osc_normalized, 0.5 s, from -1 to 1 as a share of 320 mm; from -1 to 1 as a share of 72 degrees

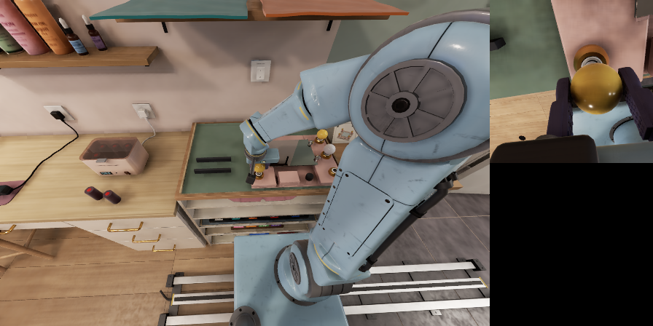R 377 133 95, 14 1 -99, 0 -100 -1, 42. Base. Camera 15 181 576, 62 -3 -79, -4 -100 0

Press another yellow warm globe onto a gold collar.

[-0.002, 0.000, -0.040, 0.000, 0.000, 0.000, 0.10, 0.000, 0.000, 0.000]
